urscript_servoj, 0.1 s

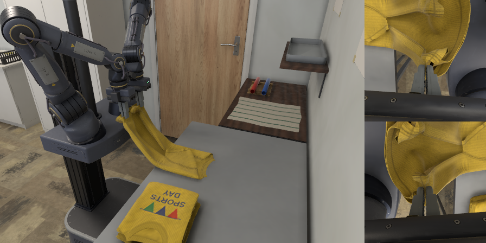R joints 20 6 70 134 -26 59 -24, 236 -85 208, 8 0 -100, 100 0 8, 3. L joints -27 11 29 130 -25 57 -18, 236 37 208, 8 0 -100, -100 0 -8, 3. Torso joints 479. Base. Camera 825 -853 693, -35 80 -48, 92 39 -1
servoj([0.3539, 0.1043, 1.2171, 2.3438, -0.4566, 1.0363, -0.4230]) # right
rq_move(247) # right
servoj([-0.4743, 0.1998, 0.4985, 2.2604, -0.4309, 1.0018, -0.3213]) # left
rq_move(249) # left
set_torso([0.479])
set_base([0.000, 0.000, 0.0000])

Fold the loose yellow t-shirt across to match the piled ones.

servoj([0.3561, 0.1088, 1.2129, 2.3345, -0.4615, 1.0430, -0.4287]) # right
rq_move(243) # right
servoj([-0.4698, 0.2020, 0.4960, 2.2508, -0.4321, 1.0073, -0.3300]) # left
rq_move(242) # left
